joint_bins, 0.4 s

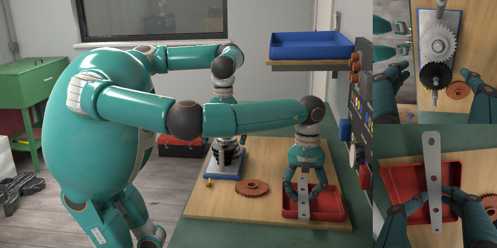R joints 93 46 -66 54 85 -90 -150, 632 -239 48, -2 0 -100, -100 4 2, 22, tips 0 -20 146, 12 19 147, -12 19 147. L joints 104 33 -70 103 -87 93 92, 395 -29 111, -2 0 -100, 100 0 -2, 102, tips 0 60 146, 12 -59 147, -12 -59 147. Torso joints 448. Base. Camera 557 -1138 573, -23 91 -34, 97 23 -6

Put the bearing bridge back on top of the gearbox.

128 129 128 128 128 128 128 9 128 144 118 128 115 121 128 115 122 115 181 140 175 138 132 122 174 128 125 129 128 133 128 128 133 128 128 128 128 128
